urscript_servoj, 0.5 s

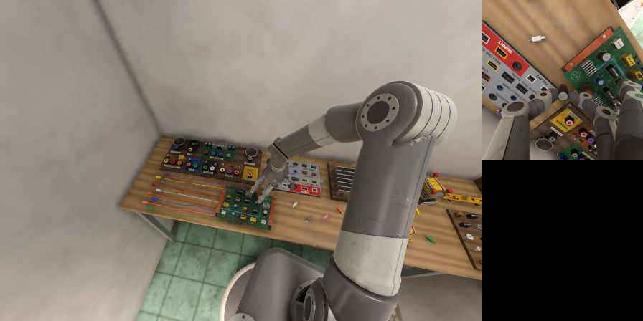R joints -8 41 28 117 -53 36 -88, 474 242 124, 5 -3 -100, -84 54 -6, 15, tips 0 -20 175, 30 106 171, 0 19 178, -30 108 170. Torso joints 869. Base. Head 26 53. Camera 5 189 929, 53 26 -80, 44 -90 0
servoj([-0.1389, 0.7234, 0.4908, 2.0386, -0.9245, 0.6331, -1.5421])
rq_move(230)
set_thumb([0.000, -0.020, 0.175])
set_index([0.030, 0.106, 0.171])
set_middle([0.000, 0.019, 0.178])
set_ring([-0.030, 0.108, 0.170])
set_torso([0.869])
set_base([0.000, 0.000, 0.0000])
set_head([0.4570, 0.9337])

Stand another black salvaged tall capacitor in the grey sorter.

servoj([0.0014, 0.9129, 0.5175, 1.6279, -0.9049, 0.8719, -1.9817])
rq_move(254)
set_thumb([0.000, 0.007, 0.162])
set_index([0.030, 0.097, 0.176])
set_middle([0.000, -0.022, 0.155])
set_ring([-0.030, 0.107, 0.170])
set_base([0.000, 0.000, -0.0002])
set_head([0.4545, 0.9337])
